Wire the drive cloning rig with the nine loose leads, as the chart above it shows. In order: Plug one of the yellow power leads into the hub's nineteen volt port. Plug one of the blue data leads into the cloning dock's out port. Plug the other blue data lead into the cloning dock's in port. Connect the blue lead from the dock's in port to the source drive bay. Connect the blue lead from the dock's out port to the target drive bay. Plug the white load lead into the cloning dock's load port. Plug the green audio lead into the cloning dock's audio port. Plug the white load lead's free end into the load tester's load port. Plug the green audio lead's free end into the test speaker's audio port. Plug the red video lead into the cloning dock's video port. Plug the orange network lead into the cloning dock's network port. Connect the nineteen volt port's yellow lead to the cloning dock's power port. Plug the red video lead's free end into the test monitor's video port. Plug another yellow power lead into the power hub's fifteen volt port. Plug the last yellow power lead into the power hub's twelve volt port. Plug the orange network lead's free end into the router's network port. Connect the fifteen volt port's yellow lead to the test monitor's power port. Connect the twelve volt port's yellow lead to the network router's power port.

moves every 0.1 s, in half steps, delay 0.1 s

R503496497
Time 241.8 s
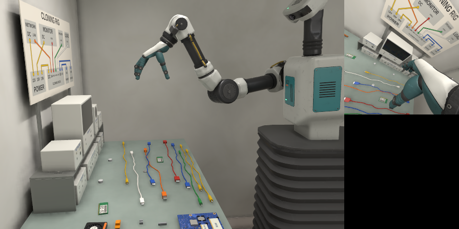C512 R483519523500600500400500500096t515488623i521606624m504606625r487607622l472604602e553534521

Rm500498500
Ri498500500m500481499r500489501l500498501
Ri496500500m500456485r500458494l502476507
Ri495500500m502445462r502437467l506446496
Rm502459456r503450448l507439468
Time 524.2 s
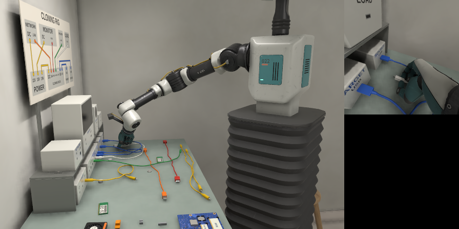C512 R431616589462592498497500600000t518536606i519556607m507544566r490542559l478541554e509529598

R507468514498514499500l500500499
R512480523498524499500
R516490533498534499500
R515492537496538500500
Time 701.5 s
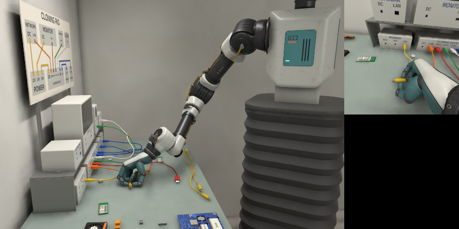C512 R463618482492586449401500515003t518533606i519558608m507543574r490540566l478539559e536538556

Rt500503498i500496498r500500499
Rt501507496i502492496m500500497r500500497l500501498
Rt501509495i502490494l501500497
R499500497t501509496i502491495m500500497r500500497l501501497
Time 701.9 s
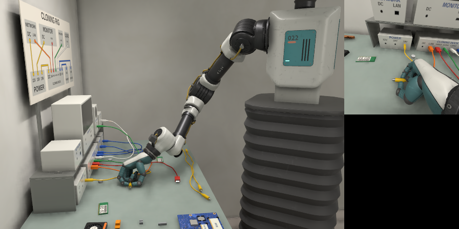C512 R463618482492586449401500515001t518534606i519557608m507543573r491540565l479539559e536538556

Rm500500497r500500497
Rm500500497l500500498
Ri501492496m500500497r499500497l500500498
Rm500500497l500500498
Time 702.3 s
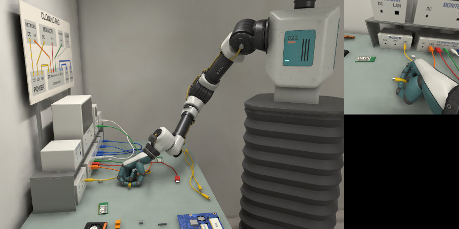C512 R463618482492586449401499514000t518535606i520555607m507544569r491540561l479540556e535538556

Rt501509495i501491496m500500497r500500497l500501498
R502492496t501510495i501490495m500500497r500501497l500501498
R502482496t501511495m500500497l500501498
R501472498500504500500t500510496i501491496m500501498l500501498
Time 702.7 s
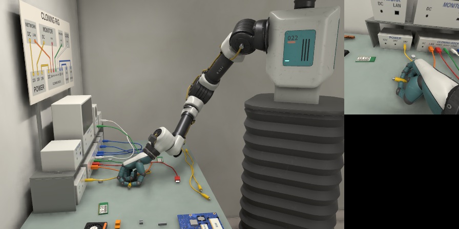C512 R463618482492586449401500514000t518535606i519555607m507544565r490540558l478541553e535538556

R499472502500508500500t500506497i501494498r500501499
R495476507501516503500t500505497i501495498m500501499
R492480509501526503500r500502499
R488482512501534503500t500506497
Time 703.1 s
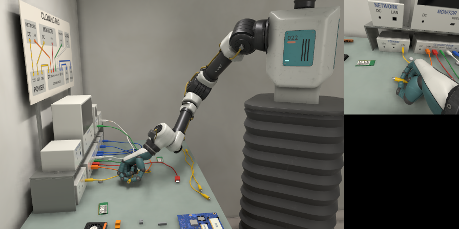C512 R462613483489586450402499520000t518535607i519555608m507545563r490541557l478542551e533534559

R487482514501538503500
R487480514502538505500
R487480516502538505500
R487482516504538506500
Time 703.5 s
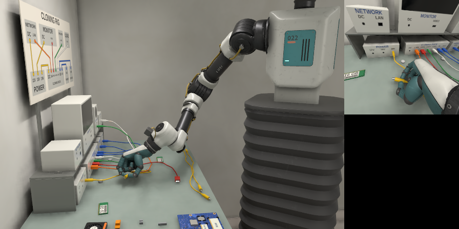C512 R459610486476586454409497542001t518534607i519555608m507545562r490543556l478542551e534536557

R485482515505540504500
R485486515505540504500i501494497
R480488515505538504500t500508496i501493496
R479494519507538503500t500506497i501494497
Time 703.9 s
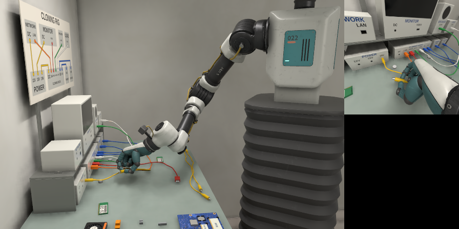C512 R456607490462585464424493564001t518534607i519555608m507545562r490543556l478542551e535541553

R477496518509538504500
R477498518511538505500
R475498518511538505500t500507497
R475496518510538502500t501507497
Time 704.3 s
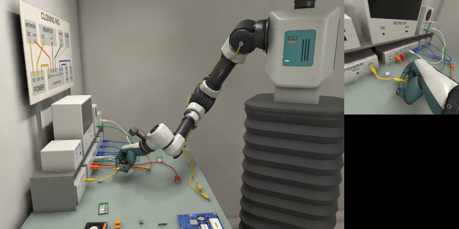C512 R451607495453586479442488581001t518534607i519555608m507545562r490543556l478542551e536547545

R475496518510538502500t501506497
R477498518511538500500
R477498518511538500500t500506497
R471500516511536500500
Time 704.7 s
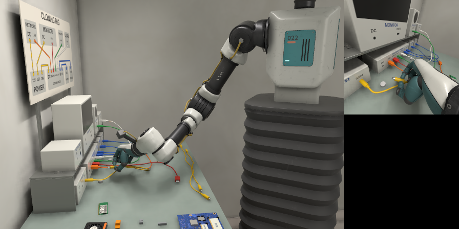C512 R445607499449586498465482592001t518534607i519555608m507545562r490543556l478542551e533552533

R466504514509530499500
R460510507504522500500
R457514503502514501500
R460516498502508501500t500507497
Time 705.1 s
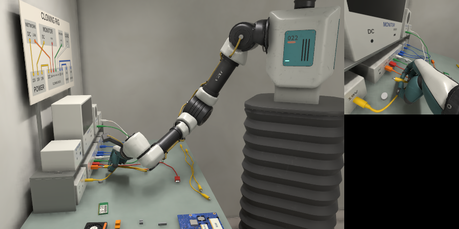C512 R439608503450586513484477596001t518534607i519555608m507545562r490543556l478542551e528553520

R466516498502504501500t500508496i501493496
R477510499500502500500t501509496i502492496
Rt501508496i502493496
R498496499t500506497i501495497
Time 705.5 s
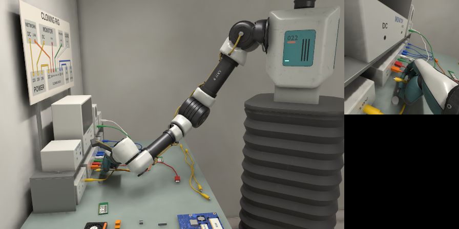C512 R432612503451586515488476596000t518535607i519555608m507545562r490543556l478542551e524553510

hold
Rt500506497
hold
hold
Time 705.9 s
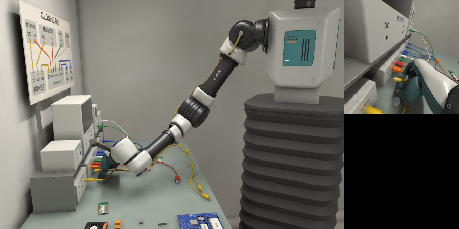C512 R431612503451586515488476596000t517535607i519555608m507545562r490543556l478542551e524552510

hold
hold
hold
R504496502
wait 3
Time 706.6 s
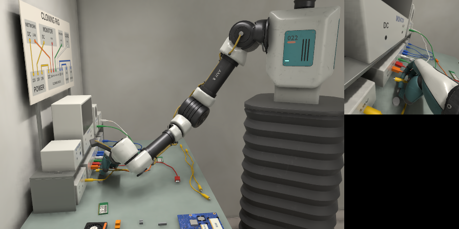C512 R431612503451586515488476596000t518535607i519555608m507545562r490543556l478542551e524552510

R501496498
R498496499500504500500
R494496499502506501500
R494496499502508501500
R494496499501506503500
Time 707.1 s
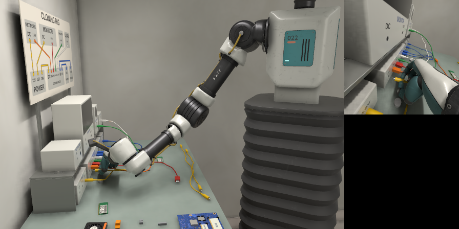C512 R430612503451586517491476597000t518535607i519555608m507545562r490543556l478542551e523552508

R494496499499506502500
R493498501499506502500
R492496499
R492496499
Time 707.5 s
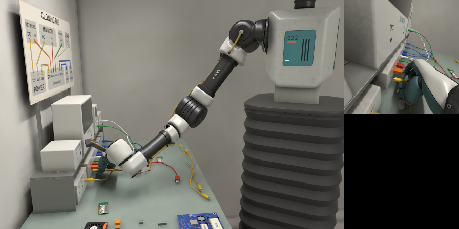C512 R429612503451585519495476597000t518535607i519555608m507545562r490543556l478542551e521551504

R493496497
R494496499
R494496499500500500500t501507496i501494497
Rt501509496i501493497
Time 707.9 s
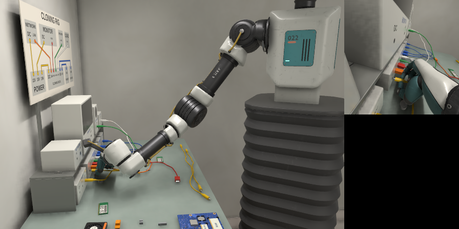C512 R427612503451585519496476597000t517535607i519555608m507545562r490543556l478542551e520550502

Rt501510495i501492496
Rt502511494i502491495
Rt502512494i502490495
R496498500499498502500t502512493
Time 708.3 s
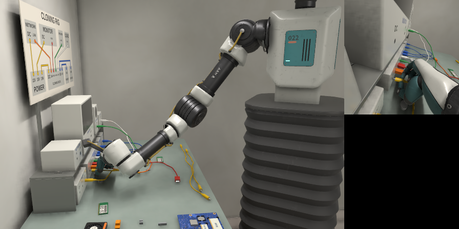C512 R427612503451585519496475597000t517535607i519555608m507545562r490543556l478542551e520550501

R496498500499496506500
R496498498500496511500
R496498498499496513500
R494496499497496512500
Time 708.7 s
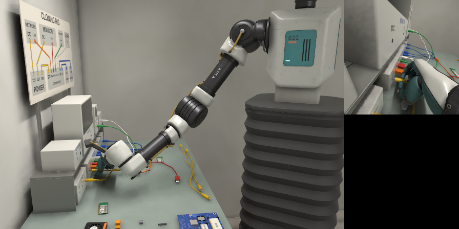C512 R427612503447583519496475597000t517535606i519555608m507545562r490543556l478542551e521551502

R494496499497494512500
R494496499498494510500
R494496499499496506500
hold
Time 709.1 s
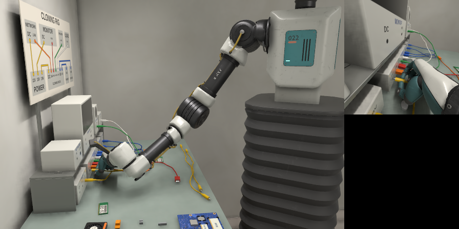C512 R427612503441579517495476597000t517535606i519555608m507545562r490543556l478542551e522552504

hold
R494496498506500501500
R494496498511500500500
R494496498514498502500
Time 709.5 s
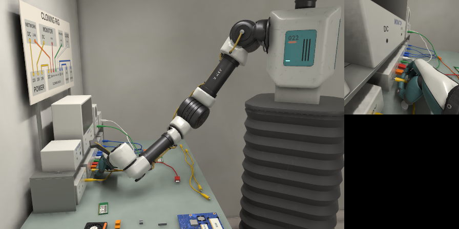C512 R427612503440578519495473596000t517535606i519555608m507545562r490543556l478542551e522552504

R495496496514498502500
hold
hold
hold
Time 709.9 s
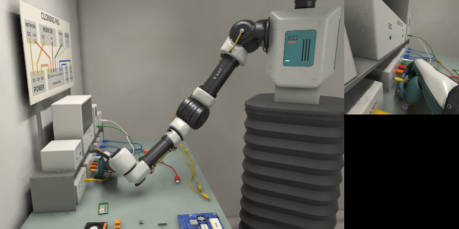C512 R427612503440576524495466594000t517535606i519555608m507545562r490543556l478542551e522551498

R499492497501500498500
R501492498501502494500
R502492496501504487500
R500492496500506485500
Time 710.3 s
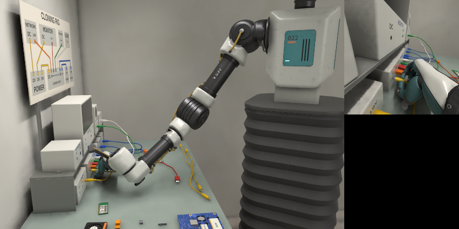C512 R427612503442578525495466594000t518535606i519555608m507545562r490543556l478542551e522551499

R498492495500504489500
R496492498
R494492498
hold
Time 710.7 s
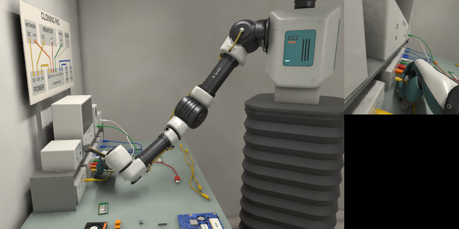C512 R427612502448581527495466594000t518535606i519555608m507545562r490543556l478542551e520550496

R494494498
R494494498
hold
hold
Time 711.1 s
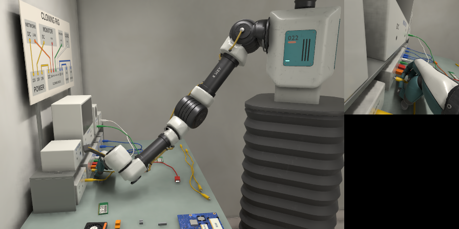C512 R427612502448581526495466594000t517536606i519555608m507545562r490543556l478542551e520550496

R499492497
R503492499
R508494501503496499500
R510496502506494496500
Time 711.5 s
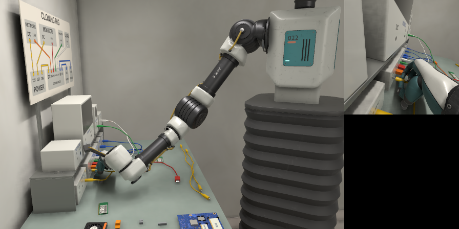C512 R427611502448581526495466594000t518535606i519555608m507545562r490543556l478542551e520550497

R510498502509492495500t501510495i502491495
R507498503508494497500t501506497i501494497
R506496502505496498500t501505498i501495498
R504496502503498499500
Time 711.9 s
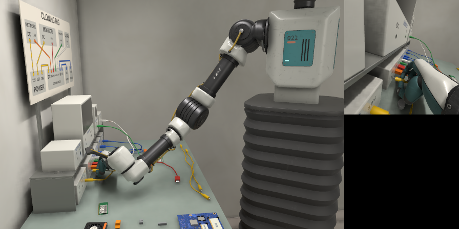C512 R428612503448581528489462592000t518535606i519555608m507545562r490543556l478542551e522551499

Ri501495497
Rt500506497
hold
hold
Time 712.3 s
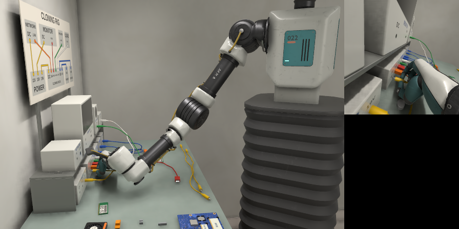C512 R428612503449581528489461591000t518535606i519555608m507545562r490543556l478542551e522551499

R502496501
R501496503
R498496504
hold
R497496501
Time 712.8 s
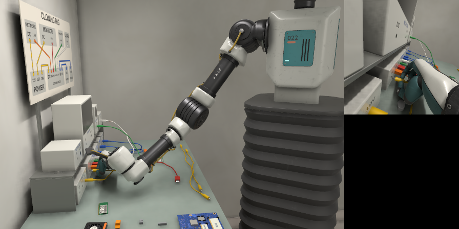C512 R428612504449581528489461591000t518535606i519555608m507545562r490543556l478542551e522551499

R496496498
R494494498
R496494498
hold
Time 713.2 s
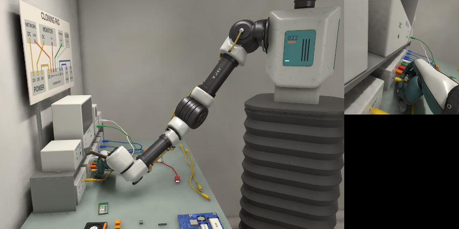C512 R427612504449581528489461591000t518535606i519555608m507545562r490543556l478542551e521550498

R498496499t501507497i501493497
Rt501508496i501492496
Rt501509496
Rt502510495i502490495
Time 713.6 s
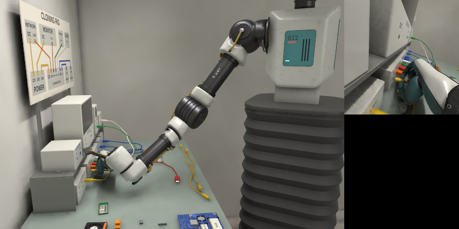C512 R427612504449581528489461591000t517535606i519555608m507545562r490543556l478542551e520550497

R499496497499500502500t502512494i502489494
R499496497497498507500
R497494497493496510500i500489493
R498494495493496510500
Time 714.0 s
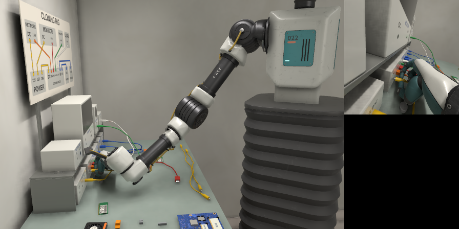C512 R426612504446580527490462592000t517535606i523555609m507545562r490543556l478542551e521550497

R498492495493498510500
R498492495493498512500
R498492495493498510500
Rt505511494
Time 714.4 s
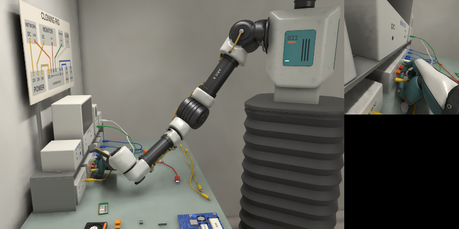C512 R426612504441577523491465593000t516536606i522555609m507545562r490543556l478542551e522552501

R498494495499498502500
hold
hold
Rt505512493i500487491
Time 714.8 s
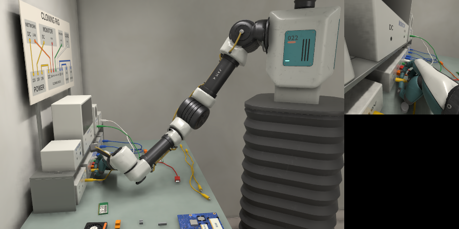C512 R426611503440577522491466594000t516535607i522555609m507545562r490543556l478542551e523552502

R498494495499502502500t505519488i501481486m500500501
R499494493497506501500t507525483i504477481
R499494493497510501500
R499492493497512501500t507526482
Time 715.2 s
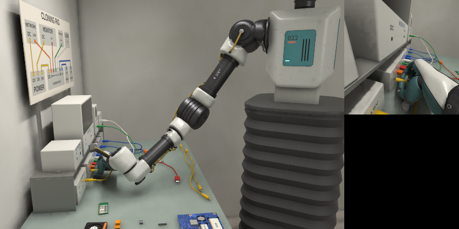C512 R426611503440577523493467594000t517536606i519555608m507545563r490543556l478542551e522552501

R496492494497510501500t506525483
R493490495495510502500m500500499
R493490497t504525483i506476481
R490490498499504502500
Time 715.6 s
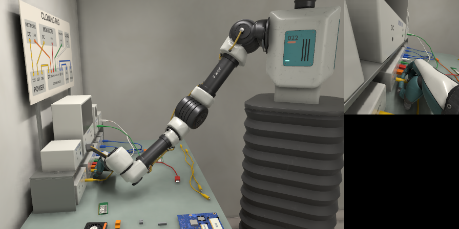C512 R426612502441577525500469595000t517536606i519555609m507545563r490543556l478542551e520550496

R488490497
R486490496
R486490496
R486490496
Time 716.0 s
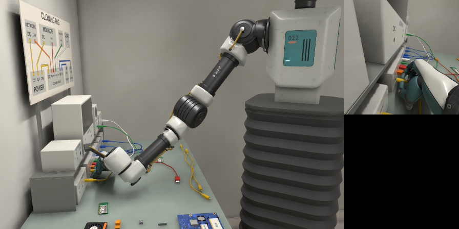C512 R425611502442577526501468595000t515536606i518555609m507545562r490543556l478542551e519549493

R486490498
R484490497
R482490497
hold
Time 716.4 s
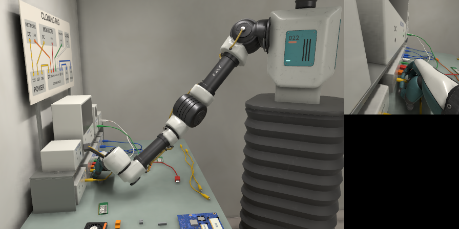C512 R424611502441577526501469595000t514536606i518555609m507545562r490543556l478542551e518548491

R488490497
hold
hold
R494490498
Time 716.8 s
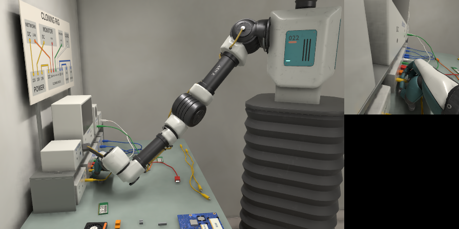C512 R424611502442577526501469595000t514536606i518555609m507545562r490543556l478542551e517547490

R501490498
R501490498t506519488i505482486m500500503r500499502l500499501
Rt504505497i501496494m500499506r500499503l500499503
Rt503496500i499507498m500498509r500498508l501497506
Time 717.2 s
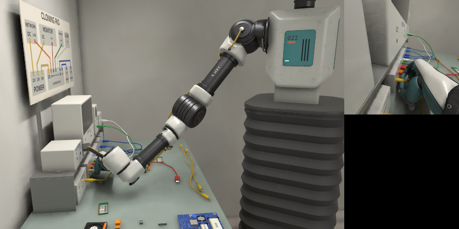C512 R424611502441577526501469595000t514536606i518555609m507545564r490542557l478541552e518548492

Rt503494501i499508499m500499505r500499505l501498507
Rt502493501i499508500
Rt501496501i500503501m499500502r500500502
Rt500499500m499500504l500500501
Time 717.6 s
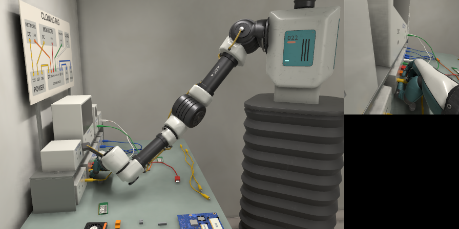C512 R423611501441577526501469595008t518530607i518564607m507543570r490541563l479539559e518548492

Ri500499500r500500502
Rr500500502
hold
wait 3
R506494501
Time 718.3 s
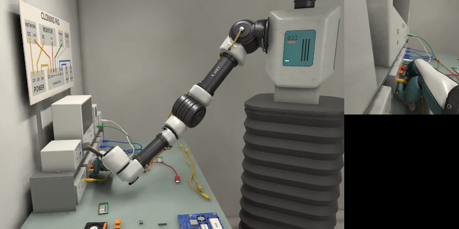C512 R423611502441577526501469595008t518530607i518564608m506543574r490540566l479539559e518548492

hold
hold
hold
R510486502
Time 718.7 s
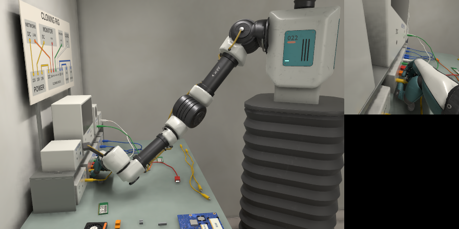C512 R424610502441577526501469595008t518530607i518564608m506543574r490540566l479539559e519548493

R521476502
R533472505496502498500
R541472507493502495500
R551472509491504492500
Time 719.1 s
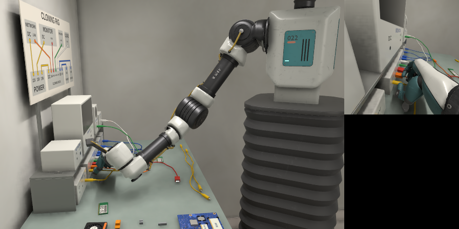C512 R428607502442577525501470595008t518530607i518564608m506543574r490540566l479539559e521551500

R560472508490504489500
R556476507490502489500
R543482506491502492500
R523490503
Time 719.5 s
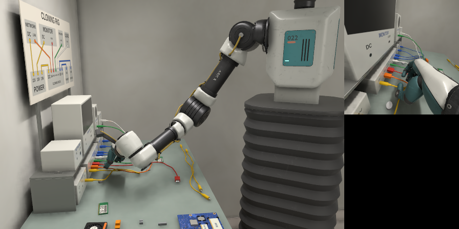C512 R438603504447583520501477597008t518530607i518564608m506543574r490540566l479539559e525553515

R509494499
hold
hold
hold
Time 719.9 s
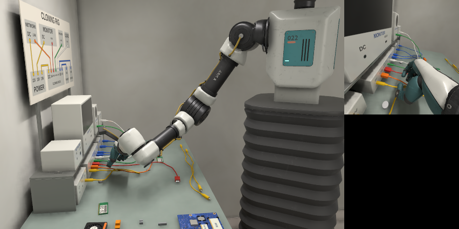C512 R440602504449584519501478598008t518530607i518564608m506543574r490540566l479539559e526553519

hold
hold
R501498498
hold
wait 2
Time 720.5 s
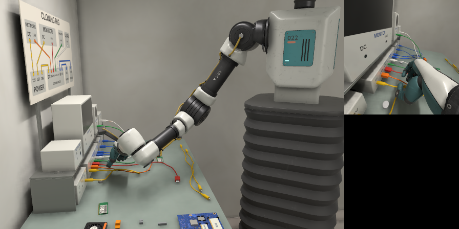C512 R440602504449584519501478598008t518530607i518564608m506543574r490540566l479539559e526553518

B496500500
B484499501
B468499502
R505494509 B455498503
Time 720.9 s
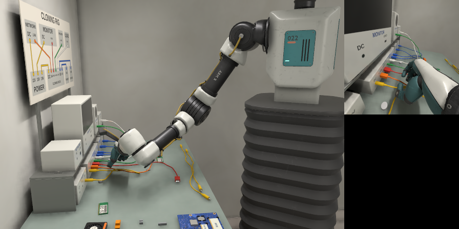C512 R441603506449584520501478597008t518530607i518564608m506543574r490540566l479539559e527553520

B446498503
B445498503
B450499502
B461499502
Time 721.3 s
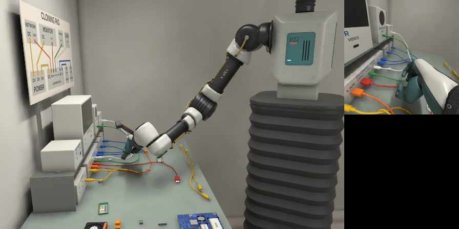C512 R451602527448584518500479598008t518530607i518564608m506543574r490540566l479539559e536552539

B477499501
hold
hold
hold
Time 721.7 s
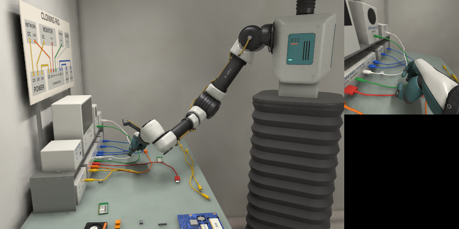C512 R455602533448584518500478598008t518530607i518564608m506543574r490540566l479539559e540553547

hold
hold
hold
hold
